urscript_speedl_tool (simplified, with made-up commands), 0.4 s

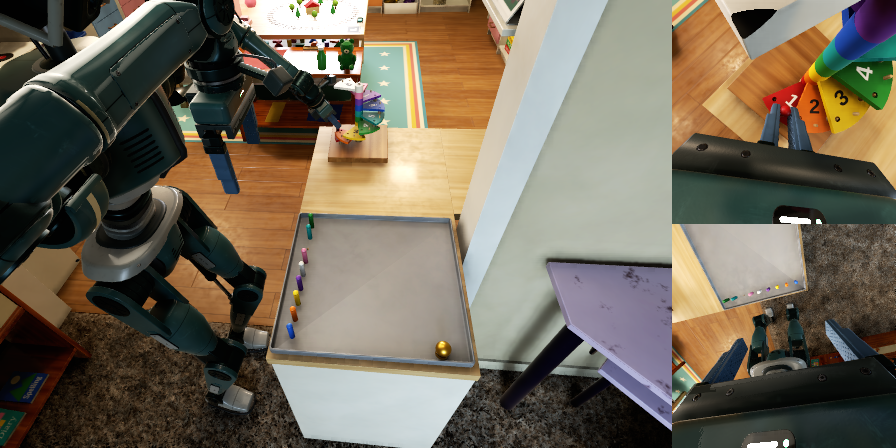R -156 331 444, 0 100 0, -10 0 -100, 110. L -30 706 1135, 48 85 23, 42 0 -91, 12. Base. Camera 801, -3 74 68, 100 4 0

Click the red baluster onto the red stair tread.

right: speedl(in_tool([0.000, 0.000, 0.000, 0.00, 0.00, 0.00]), a=5)
right: rq_move(0)
left: speedl(in_tool([-0.006, 0.003, 0.011, 0.00, 0.00, 0.00]), a=5)
left: rq_move(255)
set_base([0.000, 0.000, 0.000])
